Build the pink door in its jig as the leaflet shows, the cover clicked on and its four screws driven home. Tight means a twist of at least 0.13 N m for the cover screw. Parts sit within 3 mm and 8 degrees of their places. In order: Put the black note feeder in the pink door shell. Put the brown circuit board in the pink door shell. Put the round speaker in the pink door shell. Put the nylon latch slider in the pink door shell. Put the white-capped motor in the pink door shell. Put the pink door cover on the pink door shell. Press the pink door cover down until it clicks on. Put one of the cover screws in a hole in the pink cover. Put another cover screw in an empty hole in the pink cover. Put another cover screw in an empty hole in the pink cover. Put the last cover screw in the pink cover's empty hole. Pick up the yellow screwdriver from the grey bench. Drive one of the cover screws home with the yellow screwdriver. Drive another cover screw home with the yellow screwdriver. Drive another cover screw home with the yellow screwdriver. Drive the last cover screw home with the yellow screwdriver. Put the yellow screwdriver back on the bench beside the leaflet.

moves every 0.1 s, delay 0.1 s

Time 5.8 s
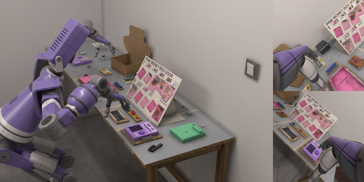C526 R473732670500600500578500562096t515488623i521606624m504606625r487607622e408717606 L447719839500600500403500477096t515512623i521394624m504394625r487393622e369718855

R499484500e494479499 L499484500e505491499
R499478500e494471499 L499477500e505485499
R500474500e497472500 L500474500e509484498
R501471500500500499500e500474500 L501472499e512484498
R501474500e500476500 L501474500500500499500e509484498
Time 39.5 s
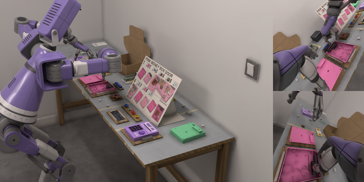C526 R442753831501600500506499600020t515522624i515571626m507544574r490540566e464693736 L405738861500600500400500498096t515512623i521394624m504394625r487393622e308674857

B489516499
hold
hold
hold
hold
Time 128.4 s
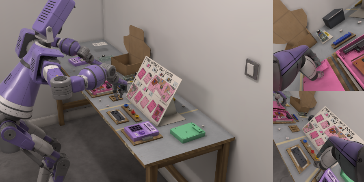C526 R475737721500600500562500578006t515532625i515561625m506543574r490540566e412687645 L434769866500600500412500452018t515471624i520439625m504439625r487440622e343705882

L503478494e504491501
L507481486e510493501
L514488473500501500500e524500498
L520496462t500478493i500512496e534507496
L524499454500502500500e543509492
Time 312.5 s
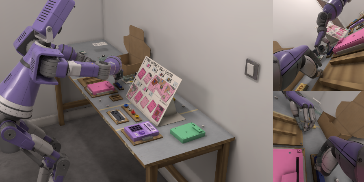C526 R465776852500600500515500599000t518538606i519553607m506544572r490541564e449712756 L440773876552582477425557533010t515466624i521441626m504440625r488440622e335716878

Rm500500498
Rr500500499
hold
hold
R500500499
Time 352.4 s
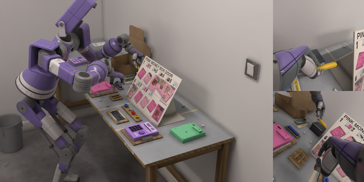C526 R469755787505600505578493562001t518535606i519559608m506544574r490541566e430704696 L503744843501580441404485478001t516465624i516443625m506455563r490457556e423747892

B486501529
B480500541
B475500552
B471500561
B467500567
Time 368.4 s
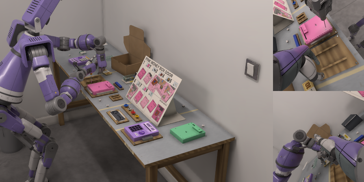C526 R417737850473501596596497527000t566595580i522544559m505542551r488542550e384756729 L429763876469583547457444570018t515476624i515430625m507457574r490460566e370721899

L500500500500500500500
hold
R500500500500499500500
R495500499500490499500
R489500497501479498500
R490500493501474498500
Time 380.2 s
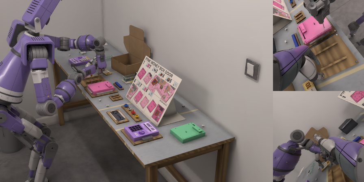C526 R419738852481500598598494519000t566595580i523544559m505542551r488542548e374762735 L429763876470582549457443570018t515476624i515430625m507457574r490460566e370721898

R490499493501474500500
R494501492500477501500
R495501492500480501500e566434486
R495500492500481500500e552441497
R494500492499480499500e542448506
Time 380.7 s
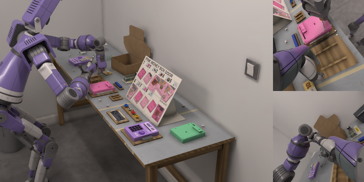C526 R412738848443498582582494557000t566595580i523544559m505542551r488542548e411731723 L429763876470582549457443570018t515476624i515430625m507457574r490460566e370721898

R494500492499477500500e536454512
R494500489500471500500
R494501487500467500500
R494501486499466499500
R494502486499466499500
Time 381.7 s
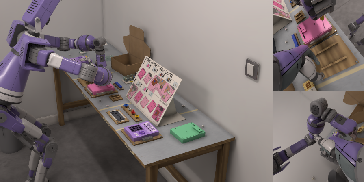C526 R406739835401499512512494599000t566595580i523544559m505542551r488542548e431711744 L429763876470582549457443570018t515476624i515430625m507457574r490460566e370721898

hold
R500500501501500500500
R499499501
R499499501501500501500
R500500500
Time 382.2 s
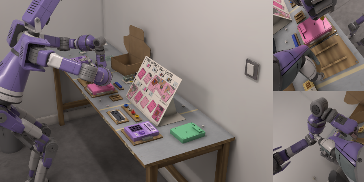C526 R406739835401498511511493599000t566595580i523544559m505542551r488542548e431711744 L429763876470582549457443570018t515476624i515430625m507457574r490460566e370721898

hold
hold
hold
Re503493504
Re506484508
Re508479513
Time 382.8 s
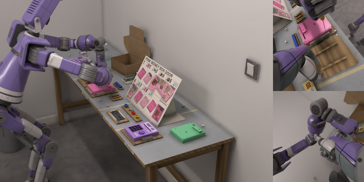C526 R406739835401497511511493599000t566595580i523544559m505542551r488542548e432708746 L429763876470582549457443570018t515476624i515430625m507457574r490460566e370721898

Re507479513
Re506481513
Re505481514
Re504483513
R500501500
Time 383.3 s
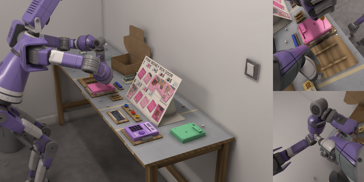C526 R406739835401497511512493599000t566595580i523544559m505542551r488542548e434700751 L429763876470582549457443570018t515476624i515430625m507457574r490460566e370721898

R499503500500499499500
R498506500e499507499
R496508501500502500500e498512494
R498508504499509500500e495515482
R500508507499517501500r499503498e492517472
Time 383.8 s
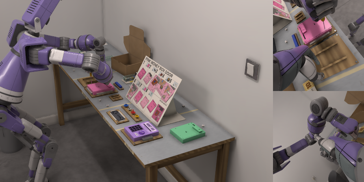C526 R405740835401499512512492599000t566595580i523544559m506542551r488542548e434699752 L429763876470582549457443570018t515476624i515430625m507457574r490460566e370721898

R503507510500524503500e490517469
R504506512500529504500
R506505513500533504500
R507505513501535504500e477535465
R507506510500531503500e475538472
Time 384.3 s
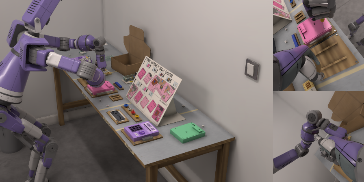C526 R408740844418500558557491581000t566595580i523544559m506542551r488542548e426710732 L429763876470582549457443570018t515476624i515430625m507457574r490460566e370721899

R507506507500526503500e475538479
R507506506500523504500
R507505505500522504500
R507505505501522504500
R508505505502524503500
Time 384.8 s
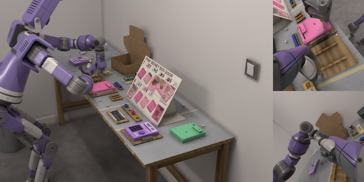C526 R412740849447500585584491553000t566595580i523544559m506542551r488542548e416725725 L429763876470582549457443570018t515476624i515430625m507457574r490460566e370721899

R509505505501525503500
R510505506501526503500
R514505505502533503500
R518505504502541502500
R519506501502545502500
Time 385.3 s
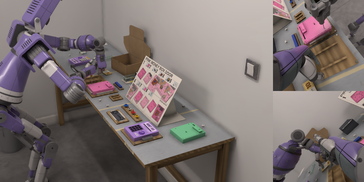C526 R421740852499499600600490501000t566595580i523544559m506542551r488542548e409742735 L429763876470582549457443570018t515476624i515430625m507457574r490460566e370721899

R520506498502546502500
R520506494503546502500
R519506491503545502500
R514506490503538501500e466523553
R509506491503528501500e472514539
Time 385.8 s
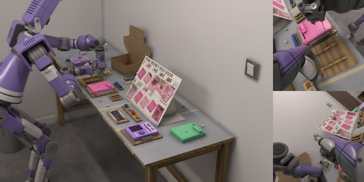C526 R434740849570499571571491430000t566595580i523544559m506542551r488542548e394761764 L429763876470582549457443570018t515476624i515430625m507457574r490460566e370721899

R505506494503517501500
hold
hold
hold
R499499499502501499500
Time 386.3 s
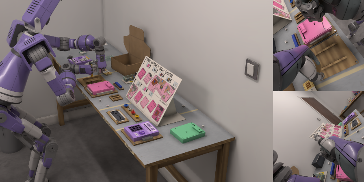C526 R437741847583500556556492418000t566595580i523544559m506542551r488542548e390762770 L429763876470582549457443570018t515476624i515430625m507457574r490460566e370721898

R498493499502499499500
R495492502503489499500
R491496505502476500500
R486499507501462500500e524483442
R481499508501451499500e535468427
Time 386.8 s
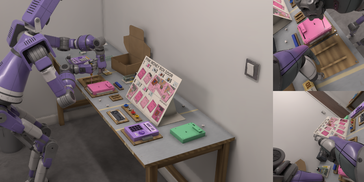C526 R432738850560498580580493440000t566595580i523544559m505542551r488542548e395759757 L429763876470582549457443570018t515476624i515430625m507457574r490460566e370721899

R477500506501446500500e537454424
R475500502500446500500e532446431
R479499497500454500500e524448449
R484499494500461500500e517456464
R486499494500465500500e507472476
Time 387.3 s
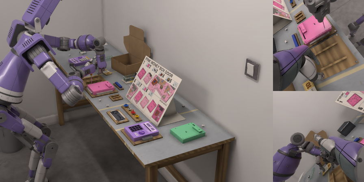C526 R419738851485497599599492515000t566595580i523544559m505542551r488542548e408740730 L429763876470582549457443570018t515476624i515430625m507457574r490460566e370721899

R489500494500471500500e500486485
R494502494499479500500e502490492
R497502495498484500500e511483498
R497501496499486500500e520474503
R496500496500486500500e523470506
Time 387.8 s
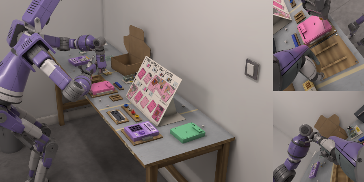C526 R413738848444498583582493556000t566595580i523544559m505542551r488542548e414726723 L429763876470582549457443570018t515476624i515430625m507457574r490460566e370721898

R495500496500486500500e521471508
R495499496500485500500e517476509
R495499496500485500500e515479510
R495500492500477500500e519476518
R493500487500466500500e523473529
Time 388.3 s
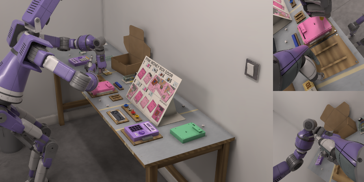C526 R409738845425497566566492574000t566595580i523544559m505542551r488542548e422716727 L429763876470582549457443570018t515476624i515430625m507457574r490460566e370721898

R493501484499460500500
R495503485499463500500
R498503487499470500500
R499501493500484500500
R500500498500494500500
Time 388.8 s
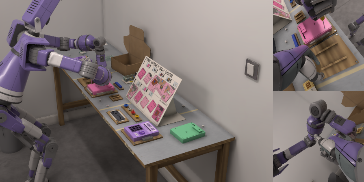C526 R406739835401498512512493599000t566595580i523544559m505542551r488542548e432707746 L429763876470582549457443570018t515476624i515430625m507457574r490460566e370721898

R500500500500499500500
hold
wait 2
R499500501
hold
hold
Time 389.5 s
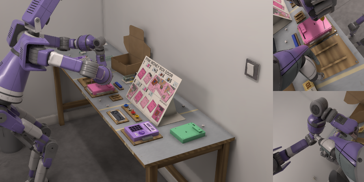C526 R406739835401498511511493599000t566595580i523544559m505542551r488542548e432707747 L429763876470582549457443570018t515476624i515430625m507457574r490460566e370721898

hold
R500500499501500500500
R500502498
R499506499
R497508501500501500500
R497508504500508501500
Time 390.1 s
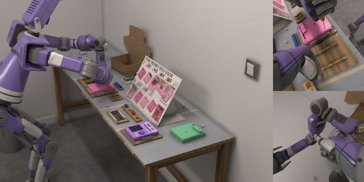C526 R405740835401498511511492599000t566595580i523544559m506542551r488542548e432707747 L429763876470582549457443570018t515476624i515430625m507457574r490460566e370721898

R500508507499516502500
R503507509499523503500
R504507511500528503500
R505505513501533504500
R507505514500536504500
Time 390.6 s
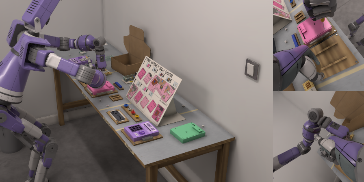C526 R407740843414499551551490585000t566595580i523544559m506542551r488542548e426713733 L429763876470582549457443570018t515476624i515430625m507457574r490460566e370721898

R507506510500530504500e475532476
R506506506500523504500e478529484
R506506505500520504500e476532488
R506506505500518504500e471538491
R505506506501518503500e464545495
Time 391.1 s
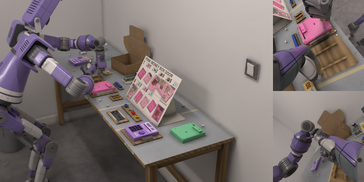C526 R412740848443500582582490557000t566595580i523544559m506542551r488542548e413728724 L429763876470582549457443570018t515476624i515430625m507457574r490460566e370721899

R505506505501517503500e462543498
R505505503502515503500e474528501
R504505503502514504500e490513504
R504505504501514504500e498507506
R505505504501514503500e498509508
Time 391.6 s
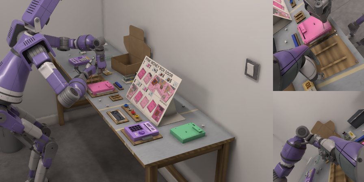C526 R415740850467500594594490533000t566595580i523544559m506542551r488542548e405738724 L429763876470582549457443570018t515476624i515430625m507457574r490460566e370721898

R505505504502514503500e495513509
R506505503502518503500e492518513
R512505504503529503500e484530525
R517505503503540502500e474543540
R520506501502545502500e466549553
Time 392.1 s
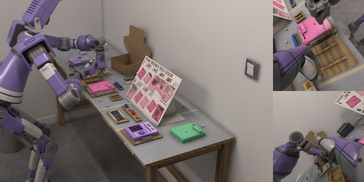C526 R423740852509498600599489491000t566595580i523544559m506542551r488542548e401749734 L429763876470582549457443570018t515476624i515430625m507457574r490460566e370721898

R521506497502546503500e462546561
R520506494503546502500e462535565
R518506491503544501500e465524565
R513506491503537501500e473514555
R508506492502526501500e484506539
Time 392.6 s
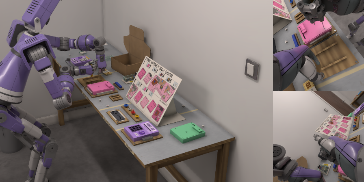C526 R435740848575498566566490425000t566595580i523544559m506542551r488542548e385765765 L429763876470582549457443570018t515476624i515430625m507457574r490460566e370721898

R504506495502515501500
hold
hold
hold
R499499499
R498493499502499499500
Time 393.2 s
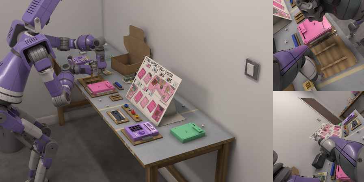C526 R437740846583499556556491417000t566595580i523544559m506542551r488542548e383765770 L429763876470582549457443570018t515476624i515430625m507457574r490460566e370721898

R495492502502488499500
R491496506502475500500
R486499508501461500500e525486440
R481500509501451499500e538471426
R477500506501446500500e543455422
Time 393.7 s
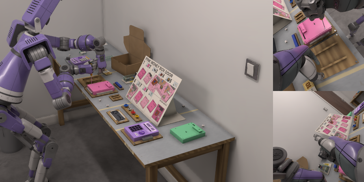C526 R431738850553497585584492447000t566595580i523544559m505542551r488542548e393760748 L429763876470582549457443570018t515476624i515430625m507457574r490460566e370721899

R475500502500445500500
R478499497500452500500
R483499494500460500500e517461464
R484498494500463500500e501482478
R488498497500471500500e475516493
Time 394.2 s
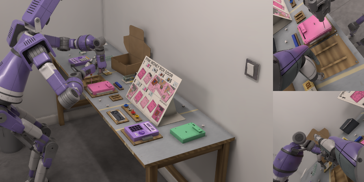C526 R416737850471496595595492529000t566595580i523544559m505542551r488542548e404739724 L429763876470582549457443570018t515476624i515430625m507457574r490460566e370721898

R495504496498482500500e458537505
R499506494497488500500e459536511
R498502494499488500500
R497500495500488500500
R496500496500488500500
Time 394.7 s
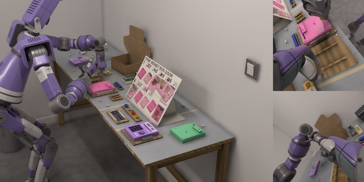C526 R412738848444497583583493556000t566595580i523544559m505542551r488542548e389752727 L429763876470582549457443570018t515476624i515430625m507457574r490460566e370721899

R496500497500488500500
R496500497500488500500
R496500496500486500500
R495500491500473500500
R493500485500458500500
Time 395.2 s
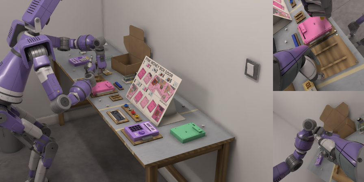C526 R409739844423497564564493576000t566595580i523544559m505542551r488542548e394754734 L429763876470582549457443570018t515476624i515430625m507457574r490460566e370721898

R495500482501457500500
R497501484500465499500
R498502490500478499500
R500501497500491500500
hold
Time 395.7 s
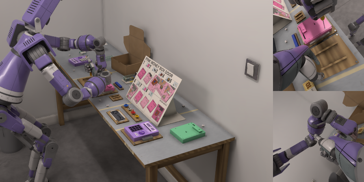C526 R406739835401497512512492599000t566595580i523544559m505542551r488542548e406750748 L429763876470582549457443570018t515476624i515430625m507457574r490460566e370721898

R500500500
hold
hold
R500501500
R500503499
R499507500
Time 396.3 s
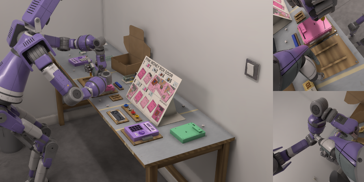C526 R406739835401497511511492599000t566595580i523544559m505542551r488542548e406750748 L429763876470582549457443570018t515476624i515430625m507457574r490460566e370721898

R497509501499501499500
R498509504499508500500
R500509507499516502500
R502508510499524503500e477508475
R504508512499529504500e472509472
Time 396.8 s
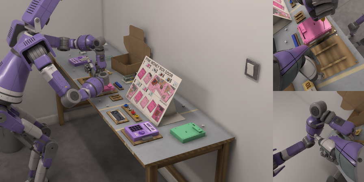C526 R405740838403500526526491596000t566595580i523544559m506542551r488542548e403751744 L429763876470582549457443570018t515476624i515430625m507457574r490460566e370721898

R506508514500533504500e466510472
R508508514500536504500
R509507513501536505500
R511507511501535505500
R509506511502531505500e502488482
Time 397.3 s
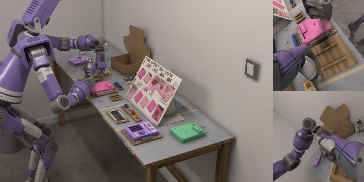C526 R411741848440501580579491560000t566595580i523544559m506542551r488542548e389754729 L429763876470582549457443570018t515476624i515430625m507457574r490460566e370721898

R506505508503523504500
R506505504502517504500
R505506503502514505500e518487502
R504506505503514505500e497509507
R503506505503513505500e491516509
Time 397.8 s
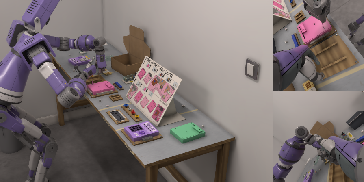C526 R416741850469501595595490531000t566595580i523544559m506542551r488542548e404739724 L429763876470582549457443570018t515476624i515430625m507457574r490460566e370721898

R504506505503514504500
R507506505504520504500
R513505504505532504500
R518506503505542503500
R520506500504545502500
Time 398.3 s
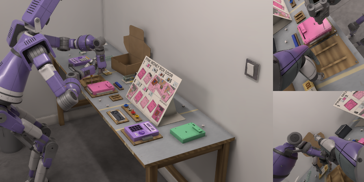C526 R422740852506500600599490494000t566595580i523544559m506542551r488542548e401747731 L429763876470582549457443570018t515476624i515430625m507457574r490460566e370721898

R520507496504546502500
R519507493504546502500e461531567
R518507490504547501500e466520571
R517507487504547500500e472510570
R513507486504543500500e480501562
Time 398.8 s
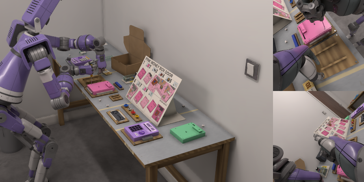C526 R436740846582499557557490418000t566595580i523544559m506542551r488542547e380766769 L429763876470582549457443570018t515476624i515430625m507457574r490460566e370721898

R509507487503536499500e491496549
R506507490503524498500e500494531
R503507494503512498500e503496513
hold
hold
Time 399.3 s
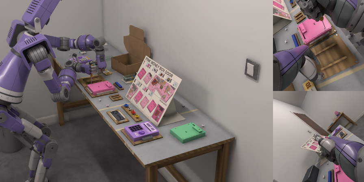C526 R440741841597500524524492403000t566595580i523544559m506542551r488542548e379764784 L429763876470582549457443570018t515476624i515430625m507457574r490460566e370721898

hold
R499499499
R497493499502499497500
R494492504502488496500
R493496509501475497500e507505466
